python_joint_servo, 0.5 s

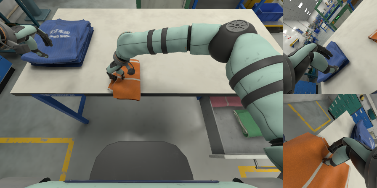R joints 98 20 -91 76 114 -53 -6, 483 112 826, 4 -17 -98, 0 99 -17, 20, tips 13 21 105, 18 54 105, 4 52 106. L joints 65 106 -52 131 79 -60 79, 483 333 1002, 17 0 -99, -99 0 -17, 35, tips 13 -15 105, 17 -63 106, 3 -63 106. Torso joints 198. Base. Head 0 53. Camera 158 2 1298, 45 0 -89, 0 -100 0
right.servo_j([1.706, 0.355, -1.591, 1.323, 1.984, -0.921, -0.105])
right.gripper.move(0.020)
right.move_thumb(0.013, 0.021, 0.105)
right.move_index(0.018, 0.054, 0.105)
right.move_middle(0.004, 0.052, 0.106)
left.servo_j([1.133, 1.850, -0.907, 2.294, 1.370, -1.054, 1.376])
left.gripper.move(0.035)
left.move_thumb(0.013, -0.015, 0.105)
left.move_index(0.017, -0.063, 0.106)
left.move_middle(0.003, -0.063, 0.106)
torso.move(0.198)
base.move(0.000, 0.000, 0.000)
head.move(0.002, 0.918)

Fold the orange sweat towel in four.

right.servo_j([1.747, 0.316, -1.621, 1.282, 2.029, -1.016, -0.061])
right.gripper.move(0.000)
right.move_thumb(0.012, 0.030, 0.105)
right.move_index(0.018, 0.044, 0.106)
right.move_middle(0.004, 0.042, 0.106)
left.servo_j([1.133, 1.849, -0.906, 2.294, 1.371, -1.056, 1.377])
left.move_middle(0.004, -0.063, 0.106)
